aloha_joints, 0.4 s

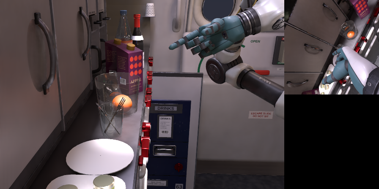R joints 72 105 127 -103 108 -28, 260 -417 296, 99 -3 -16, -10 -91 -40, 67, tips 15 -9 124, 15 102 125, 6 43 75, -10 40 67, -21 39 60. Torso joints 391. Camera 783 -4 391, -64 -70 -33, -74 67 0
[1.261, 1.825, 2.223, -1.793, 1.885, -0.492, 0.70, 0.015, -0.009, 0.124, 0.015, 0.102, 0.125, 0.006, 0.043, 0.075, -0.010, 0.040, 0.067, -0.021, 0.039, 0.060, 0.391]

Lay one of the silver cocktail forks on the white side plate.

[1.161, 1.918, 2.208, -1.779, 1.785, -0.197, 0.37, 0.014, 0.014, 0.124, 0.015, 0.080, 0.125, 0.006, 0.043, 0.074, -0.010, 0.040, 0.066, -0.021, 0.039, 0.059, 0.391]
